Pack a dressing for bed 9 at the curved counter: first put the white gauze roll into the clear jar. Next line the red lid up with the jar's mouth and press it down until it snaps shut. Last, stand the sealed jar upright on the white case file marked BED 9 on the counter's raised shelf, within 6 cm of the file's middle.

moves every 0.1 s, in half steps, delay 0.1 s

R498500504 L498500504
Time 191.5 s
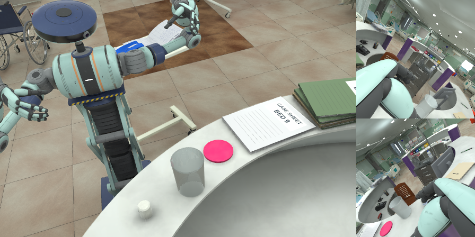C541 R365644457586541530531504405096t515488623i521606624m504606625r487607622e280697476 L484628536454537419414503550096t515512623i521394624m504394625r487393622e491683632

Lm500502500
Li498500500m500519499r500511501
Li496500500m500544485r500542494
Li495500500m501556462r502564467
Li496500500m502543456r503553448
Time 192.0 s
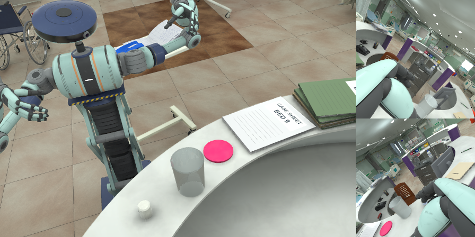C541 R365644457586541530531504405096t515488623i521606624m504606625r487607622e280698476 L484628536454537419414503550087t515512623i518395624m504426619r487420621e491684632

Lm502520467r503526454
Lm501505486r501504475
Lm501502493r500500492
Li500503501m500500495r500500496
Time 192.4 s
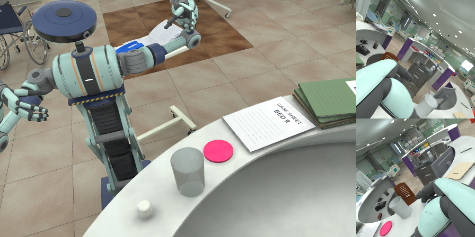C541 R365644457586541530531504405096t515488623i521606624m504606625r487607622e280698476 L484628536454537419414503550072t515512623i515395624m506456579r490460570e491684632

L497504490502500499500t500497501i500508502
L492512471503500497500t500493501i500512501
L483522444506498495500t500490501i500512500
R500498503 L478530422509496495500t500489501i500511500
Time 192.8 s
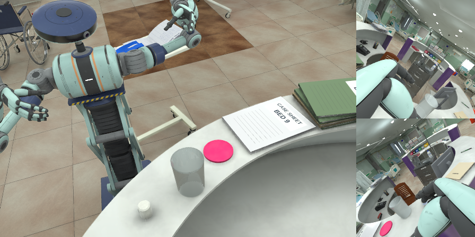C541 R365644457586541530531504405096t515488623i521606624m504606625r487607622e280698476 L483629532455539420414503550062t515508624i516405626m506456574r490460566e492681630

L474536408511496494500t500489500i500505500
L474538405511498494500t500489500i500506500e552460409
L473540403509498492500t500496500i500506500e557468386
L474540405509496492500t501483500i501521498m500500498r500499498e561484363
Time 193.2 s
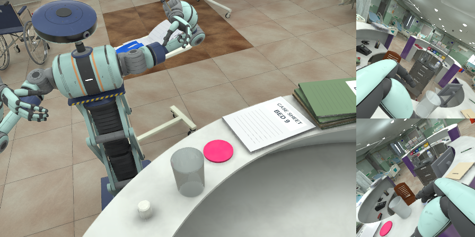C541 R365644457586541530531504405096t515488623i521606624m504606625r487607622e280698476 L478636515458546422413503549046t515496625i516413625m506456574r490460566e498676622

L474540405509496492500t500499500i500501500m500500501r500499500
L473540403511496494500t500497500i500501500m500500501
L473540403511496494500t499504500i499490501m500500501r500500501
L473540403511496494500
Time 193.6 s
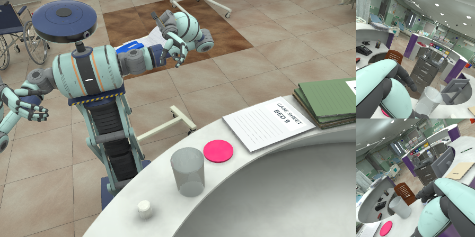C541 R365644457586541530531504405096t515488623i521606624m504606625r487607622e280698476 L472646492463555425412504547036t515489625i516420625m506456575r490459566e509675587

L473540403511496491500e498524336
L471538405511498491500e487520354
L471536405509498492500e474516364
L471538405511496494500e470516377
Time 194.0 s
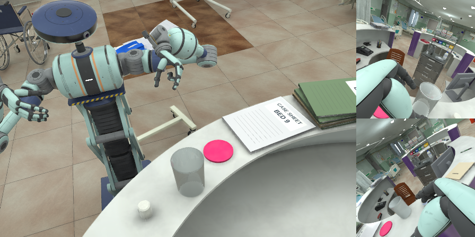C541 R365644457586541530531504405096t515488623i521606624m504606625r487607622e280697476 L466656471467563429411505546039t515490625i515416626m506456574r490459566e507678560

L473540403511496494500
L472538402511496494500
L472540402509496492500
L471538405509496492500
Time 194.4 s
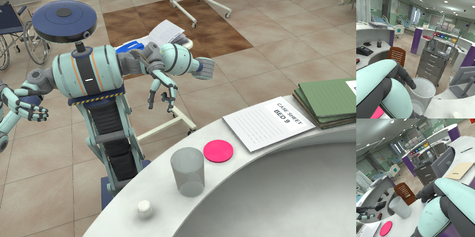C541 R365644457586541530531504405096t515488623i521606624m504606625r487607622e280698476 L461664450472570434410505544039t515490625i515416626m506456574r490459566e500680539

L473540403511496494500
L473540403511496494500
L473544406509498492500e441502421
L473548406509498492500
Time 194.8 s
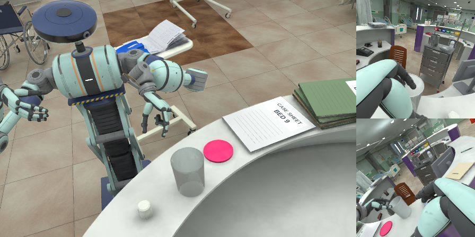C541 R365644457586541530531504405096t515488623i521606624m504606625r487607622e280698476 L455674430478576439409507542039t515490625i515416626m506456574r490459566e489681523

L476554411509496492500
L476560416509496495500
L478568425509498495500
L482572437509498495500
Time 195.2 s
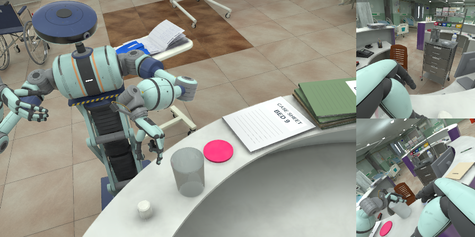C541 R365644457586541530531504405096t515488623i521606624m504606625r487607622e280698475 L450684413482581444409508541039t515490625i515416626m506456574r490459566e480682514

L488566453506498495500
L494552471505498496500e460512473
L497532487
L499510498
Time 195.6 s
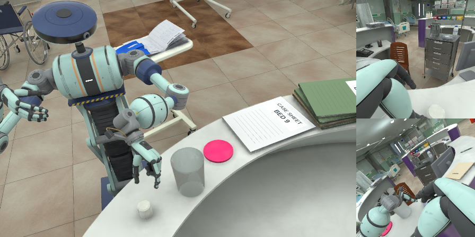C541 R365644457586541530531504405096t515488623i521606624m504606625r487607622e280698476 L448698402486585449409509540039t515490625i515416626m506456574r490459566e472686508

hold
hold
hold
hold
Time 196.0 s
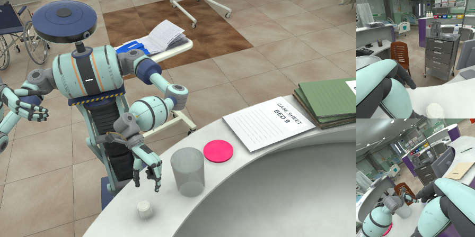C541 R365644457586541530531504405096t515488623i521606624m504606625r487607622e280698476 L448700401486585449409510540039t515490625i515416626m506456574r490459566e472686508

hold
L498494507
hold
hold
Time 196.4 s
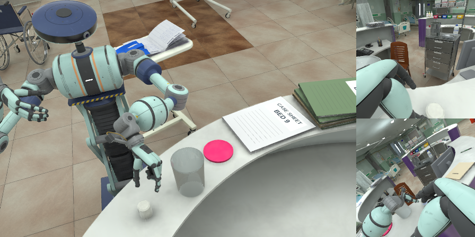C541 R365644457586541530531504405096t515488623i521606624m504606625r487607622e280698476 L448700401486585449409509540039t515490625i515416626m506456574r490459566e472686508

hold
hold
L495518494
L490540482
